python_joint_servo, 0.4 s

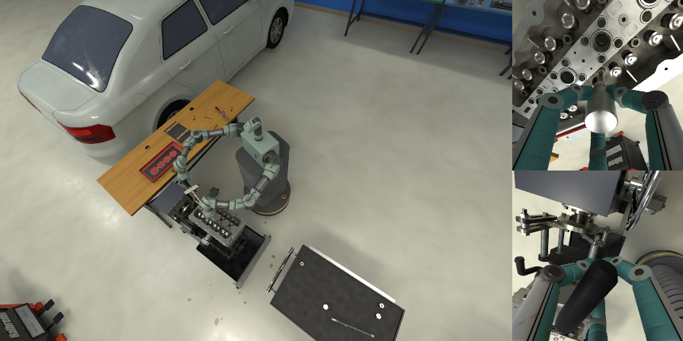R joints 99 30 -98 68 121 -93 -116, 667 -214 966, 23 6 -97, -97 -3 -23, 5, tips 0 -10 147, 9 5 147, -9 6 147. L joints 91 23 -76 64 120 -121 -7, 654 189 986, 14 2 -99, -5 100 2, 15, tips 0 20 146, 12 -5 146, -12 -6 145. Torso joints 320. Base. Camera 593 855 2515, -25 -43 -87, -78 62 -9
right.servo_j([1.736, 0.522, -1.708, 1.188, 2.108, -1.618, -2.028])
right.gripper.move(0.005)
right.move_thumb(0.000, -0.010, 0.147)
right.move_index(0.009, 0.005, 0.147)
right.move_middle(-0.009, 0.006, 0.147)
left.servo_j([1.597, 0.409, -1.325, 1.119, 2.092, -2.120, -0.117])
left.gripper.move(0.015)
left.move_thumb(0.000, 0.020, 0.146)
left.move_index(0.012, -0.005, 0.146)
left.move_middle(-0.012, -0.006, 0.145)
torso.move(0.320)
base.move(0.000, 0.000, 0.000)

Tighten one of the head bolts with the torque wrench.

right.servo_j([1.722, 0.522, -1.706, 1.188, 2.092, -1.604, -2.028])
right.gripper.move(0.002)
right.move_thumb(0.000, -0.008, 0.146)
right.move_index(0.009, 0.005, 0.146)
right.move_middle(-0.009, 0.001, 0.146)
left.servo_j([1.582, 0.407, -1.322, 1.118, 2.071, -2.107, -0.127])
left.gripper.move(0.026)
left.move_thumb(0.000, -0.014, 0.122)
left.move_index(-0.017, 0.019, 0.118)
left.move_middle(0.016, 0.018, 0.120)
